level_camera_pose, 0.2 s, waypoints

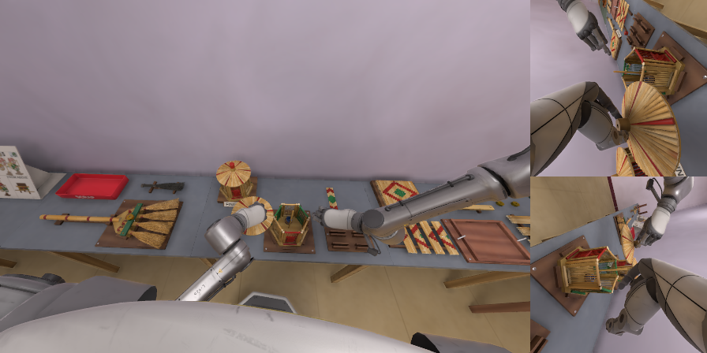R 237 647 327, 1 76 65, -100 -3 5, 42, tips 12 11 134, 16 91 135, 7 47 80, -11 44 72. L -51 632 340, -20 70 68, -96 0 -28, 11, tips 15 -31 134, 16 -67 135, 7 -48 68, -11 -47 60. Base. Camera 857, 0 78 63, 100 0 0
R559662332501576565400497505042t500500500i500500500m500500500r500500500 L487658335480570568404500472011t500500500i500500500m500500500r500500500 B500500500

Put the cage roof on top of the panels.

R564661328513575565402499521043 L499650336485571569402500479000t501488497i502511497r500501500
